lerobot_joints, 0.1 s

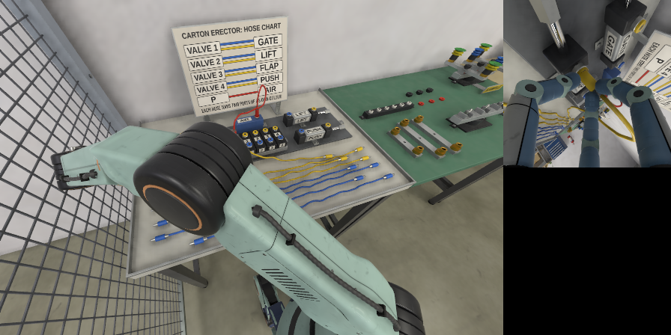R joints -50 41 71 -60 82 117, 504 319 88, 51 -59 -62, 45 -44 78, 18, tips 0 -17 147, 8 15 147, -10 13 147. Torso joints 161. Base. Head -17 53. Camera 50 187 553, 58 -18 -80, -29 -96 0
{"j1.pos": -50.2, "j2.pos": 41.0, "j3.pos": 70.7, "j4.pos": -59.9, "j5.pos": 82.1, "j6.pos": 117.4, "grip.pos": 13, "thumb_x.pos": 0.0, "thumb_y.pos": -17.2, "thumb_z.pos": 146.6, "index_x.pos": 8.4, "index_y.pos": 14.8, "index_z.pos": 146.8, "middle_x.pos": -10.2, "middle_y.pos": 13.4, "middle_z.pos": 146.7, "t1.pos": 160.9, "forward.pos": 0.0, "left.pos": 0.0, "turn_left.pos": 0.0, "pan.pos": -17.0, "tilt.pos": 52.9}

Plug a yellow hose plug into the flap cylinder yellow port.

{"j1.pos": -49.7, "j2.pos": 41.1, "j3.pos": 70.8, "j4.pos": -59.3, "j5.pos": 81.2, "j6.pos": 116.9, "grip.pos": 2, "thumb_x.pos": 0.0, "thumb_y.pos": -17.2, "thumb_z.pos": 146.6, "index_x.pos": -2.1, "index_y.pos": 1.0, "index_z.pos": 139.6, "middle_x.pos": 1.6, "middle_y.pos": 0.9, "middle_z.pos": 139.5, "t1.pos": 160.5, "forward.pos": -0.1, "left.pos": 0.0, "turn_left.pos": 0.0, "pan.pos": -17.0, "tilt.pos": 52.8}
